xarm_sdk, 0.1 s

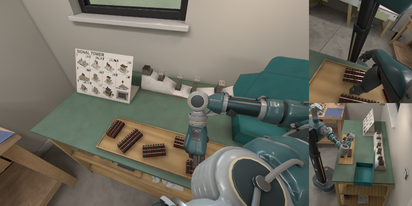R 123 -319 118, -31 -14 -94, -39 92 0, 88, tips 15 -5 124, 24 99 126, 7 98 125, -10 41 66, -21 39 59. Base. Head -42 46. Camera 110 -59 609, 52 -46 -72, -67 -74 0
arm.set_servo_cartesian([123.4, -318.8, 118.3, -179.8, -19.7, -157.1])
arm.set_gripper_position(781)
arm.move_thumb(14.9, -4.7, 124.3)
arm.move_index(24.2, 98.5, 125.5)
arm.move_middle(6.5, 98.4, 125.2)
arm.move_ring(-9.6, 40.5, 65.9)
arm.move_little(-21.2, 38.6, 59.1)
base.move(0.0, 0.0, 0.0)
head.move(-42.0, 45.9)

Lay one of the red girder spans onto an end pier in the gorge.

arm.set_servo_cartesian([112.7, -313.1, 94.0, -179.8, -19.7, -148.4])
arm.move_thumb(15.0, -4.9, 124.3)
arm.move_middle(6.4, 98.0, 125.1)
arm.move_ring(-9.7, 40.8, 65.9)
arm.move_little(-20.7, 38.6, 58.4)
base.move(-0.1, -0.1, 0.0)
